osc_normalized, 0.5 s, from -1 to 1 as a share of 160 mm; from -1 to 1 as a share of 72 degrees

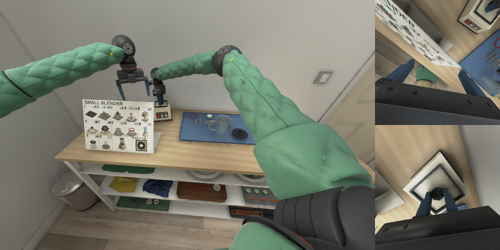R 1021 -224 135, 0 0 -100, 73 -68 0, 29. L 798 -56 320, 0 0 -100, 0 -100 0, 110. Base. Camera 146 -38 596, 71 -34 -62, -42 -91 0

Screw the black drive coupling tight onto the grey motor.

[0.000, -0.001, -0.003, 0.001, 0.001, 0.187, 0.27, 0.000, 0.000, 0.000, 0.000, 0.000, 0.000, -1.00, 0.000, 0.000, 0.000]
